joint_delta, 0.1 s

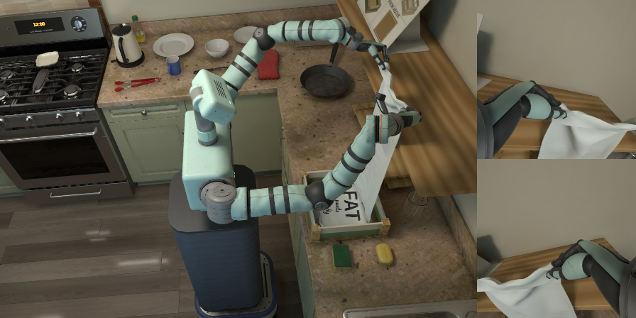R joints 88 20 11 69 73 -109 99, 607 -92 1568, 22 86 -45, 97 -25 0, 0, tips 13 35 106, 18 41 105, 4 39 106. L joints 123 63 -96 71 137 -42 79, 606 124 1568, 22 -86 -46, -97 -25 0, 0, tips 14 -36 106, 18 -44 106, 4 -38 106. Torso joints 425. Base. Camera 116 -965 2421, -2 65 -76, 100 -5 -7

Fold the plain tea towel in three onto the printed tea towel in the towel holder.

R497500500502500500500500t503529487i498482491m500491495 L500501498505496504503500t501471486i498520491m500508495
